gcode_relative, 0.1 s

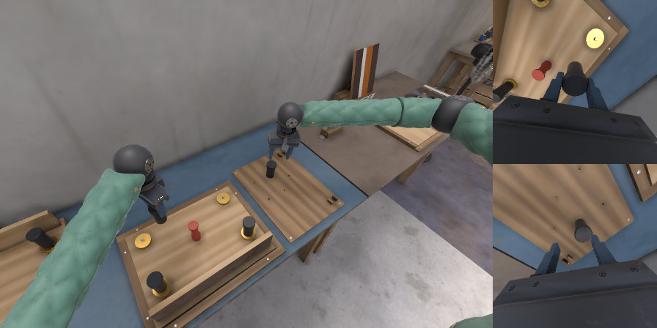R 806 -191 135, 7 0 -100, 48 88 3, 59. L 795 304 179, 0 0 -100, 93 38 0, 42. Base. Camera 344 297 795, 55 -39 -74, -55 -83 3

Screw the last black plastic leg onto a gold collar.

T1 G91 G1 X6.7 Y4.6 Z-5.1 A-0.4 B0.9 C6.9 S59.5
T2 G91 G1 X4.5 Y21.4 Z-7.5 A-0.1 B0.0 C3.5 S32.1
